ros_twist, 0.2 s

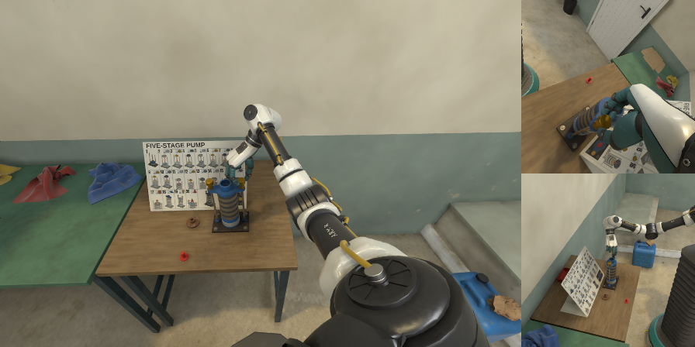R 520 -384 243, 0 1 -100, 28 96 1, 20, tips 15 28 124, 24 64 125, 6 63 124, -9 40 63, -21 39 57. Base. Head -42 41. Camera 56 -62 756, 57 -50 -65, -67 -75 0

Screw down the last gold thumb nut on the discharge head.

twist: {linear: {x: 0.002, y: 0.002, z: -0.001}, angular: {x: 0.00, y: 0.01, z: -0.63}}
gripper: {position: 0.005}
thumb: {thumb_x: 0.000, thumb_y: 0.000, thumb_z: 0.000}
index: {index_x: 0.000, index_y: 0.000, index_z: 0.000}
middle: {middle_x: 0.000, middle_y: 0.000, middle_z: 0.000}
ring: {ring_x: 0.000, ring_y: 0.000, ring_z: -0.011}
little: {little_x: 0.004, little_y: 0.003, little_z: -0.008}
cmd_vel: {linear: {x: 0.000, y: 0.000}, angular: {z: 0.00}}
head: {pan: 0.00, tilt: 0.00}
